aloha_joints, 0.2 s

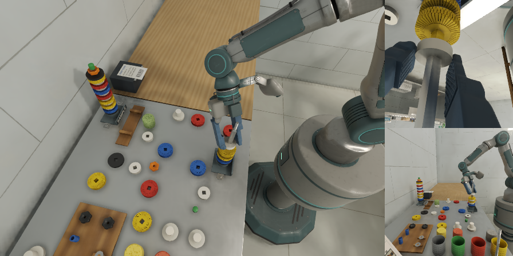R joints -17 21 111 29 74 -132, 381 227 156, -47 35 -81, -70 -71 11, 40. Torso joints 89. Camera 384 591 714, 21 -51 -83, -90 -44 4
[-0.293, 0.364, 1.940, 0.509, 1.285, -2.297, 0.44, 0.089]

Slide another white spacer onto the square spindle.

[-0.295, 0.394, 1.960, 0.515, 1.235, -2.321, 0.29, 0.089]
